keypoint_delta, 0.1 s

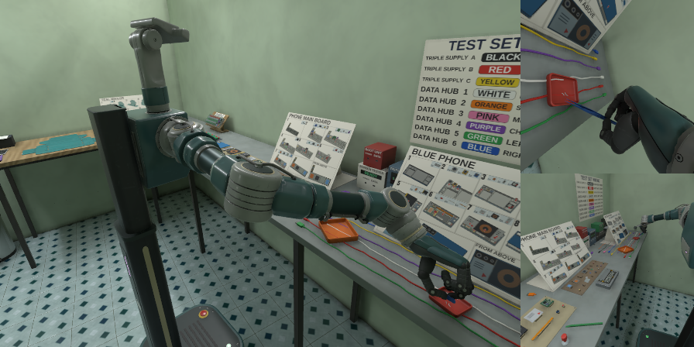R 364 492 439, -4 85 -53, 93 -16 -32, 0, tips 17 37 106, 19 52 108, 6 43 70, -10 41 62, -21 40 57. Base. Camera 565, -2 39 92, 100 5 0

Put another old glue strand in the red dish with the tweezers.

R467498546498501501497501500t500502499i500497498m500500500r500500501l500500501 B500500500
